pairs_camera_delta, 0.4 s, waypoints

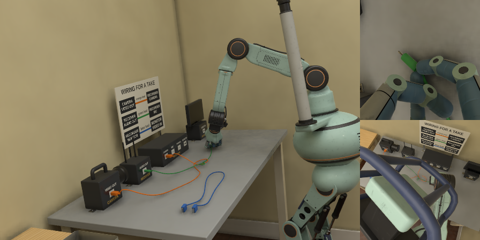R 174 141 2104, -3 61 79, 24 78 -58, 13, tips 0 27 100, 8 -1 140, -9 0 140. Base. Camera 587, -12 -97 -20

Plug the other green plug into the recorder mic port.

position x=-3 y=-18 z=-4 rotation rx=-0.1 ry=-0.1 rz=-0.5 grip=-13 thumb thumb_x=+0 thumb_y=+0 thumb_z=-1 index index_x=-12 index_y=+1 index_z=-7 middle middle_x=+13 middle_y=-2 middle_z=-7
